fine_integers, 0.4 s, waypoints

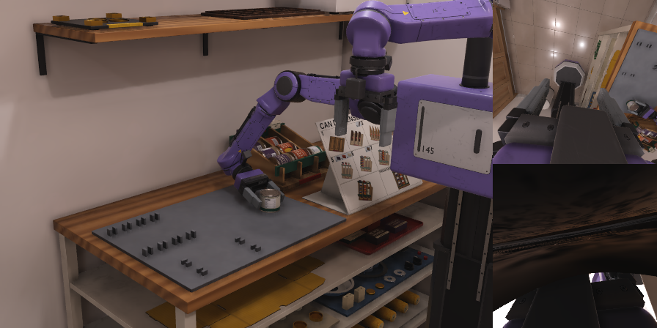R 197 -532 919, 11 93 -35, -99 11 0, 82. L 489 -18 1289, 0 0 -100, 0 -100 0, 94. Base. Camera 1450 620 1599, -67 -67 -31, -71 70 1
19740,-53241,91914,-13653,15298,9490,8225,48890,-1804,128851,-31406,1,2,9400,0,0,0

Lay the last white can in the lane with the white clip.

19751,-53183,91583,-13689,15350,9434,8225,48909,-1704,128841,-31412,-2,11,9400,-4,0,-2
